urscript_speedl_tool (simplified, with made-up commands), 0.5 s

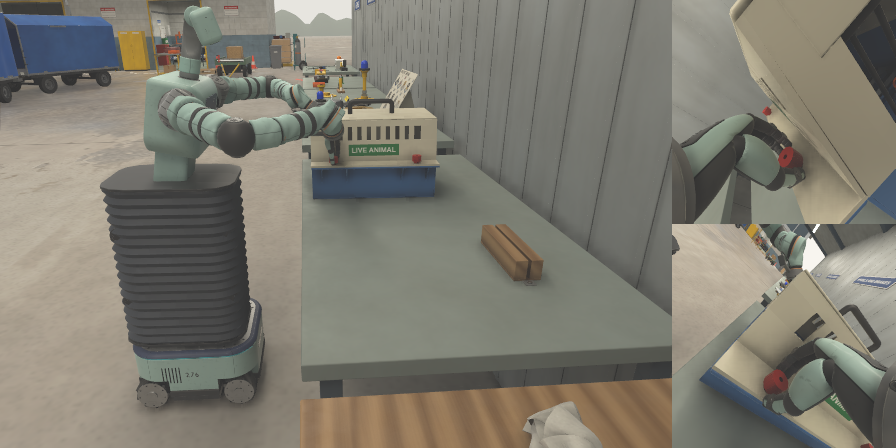R -13 360 1462, 4 97 23, 15 -23 96, 33, tips 12 15 104, 18 61 106, 3 61 105. L -19 361 1798, 24 97 -4, -96 24 10, 29, tips 14 -18 104, 18 -60 105, 3 -59 105. Base. Camera 507, -1 37 93, 100 2 0

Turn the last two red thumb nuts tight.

right: speedl(in_tool([0.000, 0.001, -0.002, -0.01, 0.10, -0.46]), a=5)
right: rq_move(151)
right: set_thumb([0.000, 0.000, 0.000])
right: set_index([0.000, 0.000, 0.000])
right: set_middle([0.000, 0.000, 0.000])
left: speedl(in_tool([-0.001, -0.001, -0.001, 0.00, -0.01, -0.04]), a=5)
left: rq_move(159)
left: set_thumb([-0.003, 0.001, 0.000])
left: set_index([0.000, 0.000, 0.000])
left: set_middle([0.000, -0.002, 0.000])
set_base([0.000, 0.000, 0.000])
